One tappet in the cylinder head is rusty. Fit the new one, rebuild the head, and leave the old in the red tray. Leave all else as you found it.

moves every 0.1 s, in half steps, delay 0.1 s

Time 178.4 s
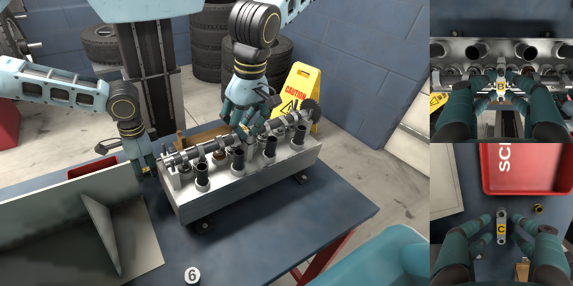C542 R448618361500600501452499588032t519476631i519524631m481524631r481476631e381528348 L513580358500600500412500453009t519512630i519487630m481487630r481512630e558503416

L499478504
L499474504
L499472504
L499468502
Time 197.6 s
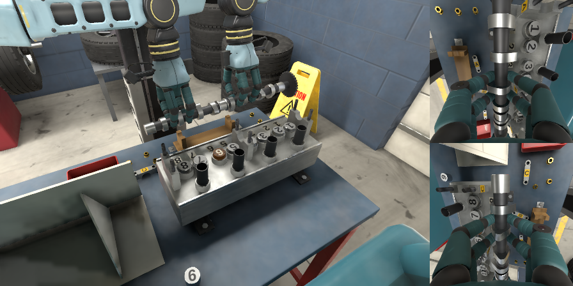C542 R474578365511598481454521586014t519485630i519514630m481514630r481485631e401516341 L513578386511598482546479414013t519515630i519485630m481485631r481515630e569499434

R427572567 L426564569
R427572567 L426564569
R430574567 L427566567499498502500e460564455
R438578558 L437572559e457564460
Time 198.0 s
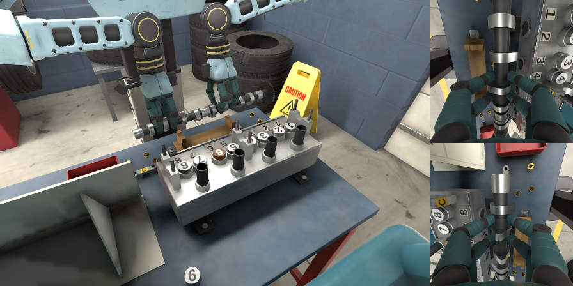C542 R463590375511598482454521586014t519484630i519514630m481514630r481485631e395522343 L501590396511598482546479414013t519514630i519485630m481485631r481515630e565509427

R450582546 L450576546t500478489m500534479r500467480e459564471
R467580531 L466576530e468558484
R481574518 L482570517t500477488i500532481m500533480e476548494
R491560511 L493556507e484534499
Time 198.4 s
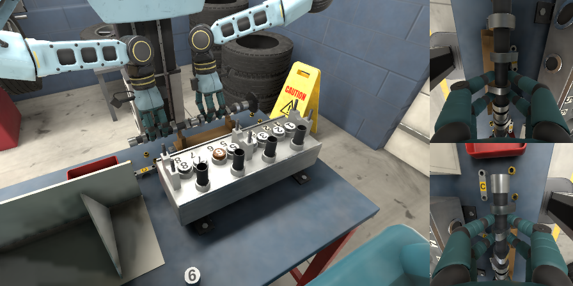C542 R455604382510598482454521586014t519484630i519514630m481514630r481485631e392529346 L494604403511598482547479414013t519515630i519485630m481485631r481515630e559520421

R497544505 L498542503e487524501
R498526503 L498522503e493512500
R499510504500498500500 Le497504501
R499502502
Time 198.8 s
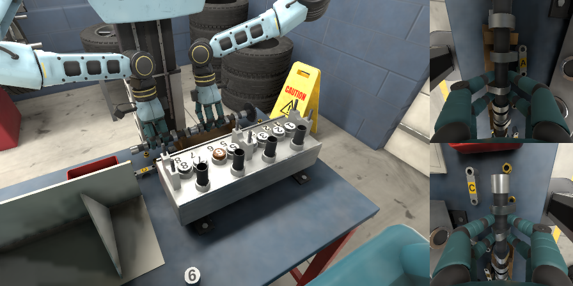C542 R455611383510598482454521586014t519485630i519514630m481514630r481485631e392533348 L493611403510598482547479414013t519515630i519485630m481485631r481514630e556525421

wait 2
R499502502t500517493i500473485m500473485r500527486 L500502500t500482492i500526487m500526487r500474487
Rt500506498i500490496m500490496r500510496 Lt500494498i500509497m500509497r500491497
Rt500499500i500501500m500501500r500499500 Lt500501500i500499500m500499500r500501500
Rt500497500i500503500m500503500r500497500 Lt500503500i500497500m500497500r500503500
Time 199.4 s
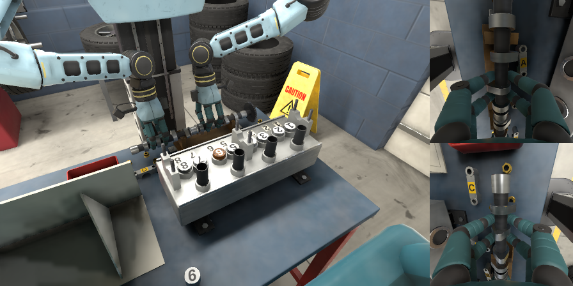C542 R455611383510598482453521586014t519484630i519515630m481514630r481484631e392533348 L493611403510598482547479414014t519515631i519485630m481484631r481515631e556525421

Rt500495500i500505500m500505500r500496500 Lt500505500i500495500m500495500r500505500
R500502500t500488500i500513500m500514500r500488500 Lt500513500i500487500m500487500r500513500
Rm500512500 L501500503
Rr500492500 Lt500507500i500492500m500492500r500508500
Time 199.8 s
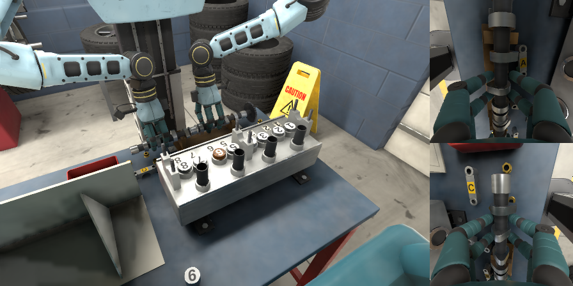C542 R455611383510598482453521586027t519478630i519521631m481520631r481478631e392533348 L493612403510598482547479414027t519522631i519479631m481478631r481521631e556525421

Rt500498500r500497500
Ri500501500
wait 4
R502498501
L502500501
hold
hold
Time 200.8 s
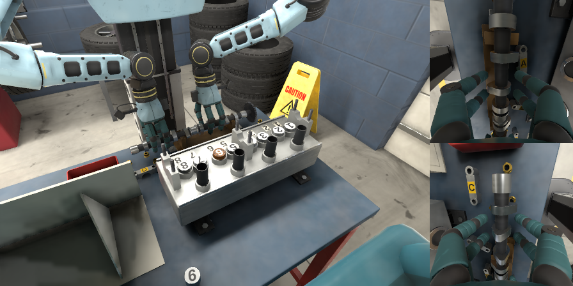C542 R455611382510598482453521586042t519471630i519529631m481529631r481471631e393533348 L494612403510598482547479414042t519529631i519471631m481471631r481529631e556525421

hold
R501470503t500504500i500496500m500496500r500504500
R503438499499502502500t500505500i500491499m500491499r500509499
R522408485500510507500t500503500i500497500m500496500r500504500e522464481
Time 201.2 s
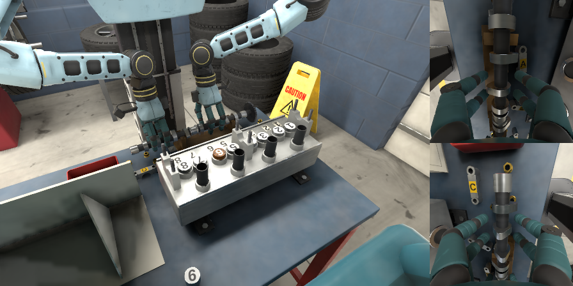C542 R455609382510598482453521586039t519473630i519528631m481528631r481472631e392533348 L494612403510598482547479414042t519529631i519471631m481471631r481529631e556525421

R545396467500520514500t500506499i500489498m500490498r500511498e551460476
R578404443501532524500t500500501i500501501m500501501r500499501e590464480
R605418423502544533500i500502501e618472489
R623428411506550538500r500495501
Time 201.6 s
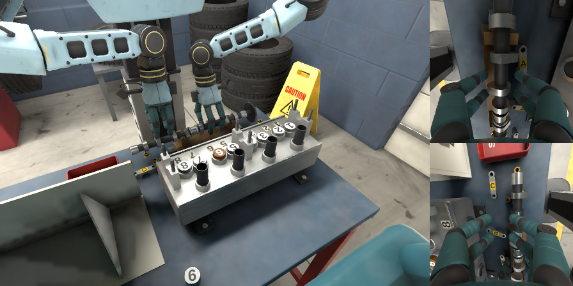C542 R463594376499598481462517591029t519477631i519521630m481522630r481479631e399527344 L494612403510598482547479414042t519529631i519471631m481471631r481529631e556525421

R630432408510552540500
R627434409512552539500e649452524
R622442413515550536500m500501500e653432536
R602476425511540527500e632450546
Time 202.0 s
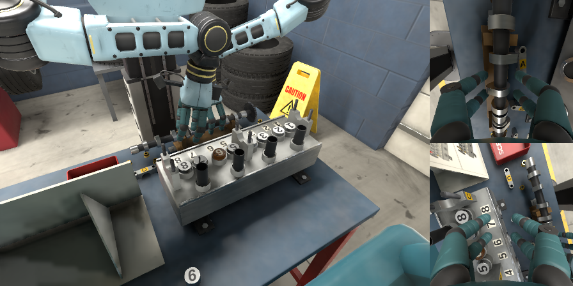C542 R483584360472596491487505599033t519475631i519525631m481524631r481475631e421523346 L494612403510598482547479414042t519529631i519471631m481471631r481529631e556525421

R578516443508530517500e610482555
R545542465503518509500
R519546482
R503536492
